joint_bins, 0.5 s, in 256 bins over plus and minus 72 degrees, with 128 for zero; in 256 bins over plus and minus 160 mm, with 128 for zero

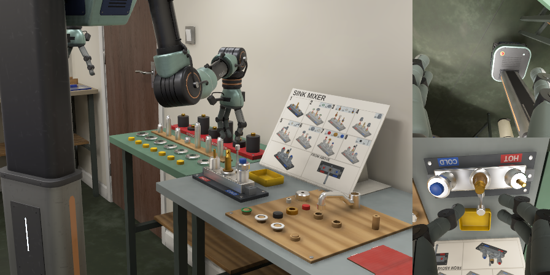R joints -3 10 107 10 -103 -60, 398 -282 158, 0 0 -100, 46 89 0, 43, tips 0 -31 146, 12 30 147, -12 29 147. L joints -43 141 119 -70 30 -52, 411 362 322, 0 0 -100, 0 -100 0, 126, tips 0 75 145, 12 -74 147, -12 -74 147. Torso joints 944. Base. Camera -973 -981 531, 84 48 -24, 50 -87 0

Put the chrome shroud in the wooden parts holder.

133 105 109 105 142 123 87 128 128 128 128 128 128 128 128 128 128 128 128 128 128 128 255 128 128 128 128 128 128 128 128 128 128 128 128 128
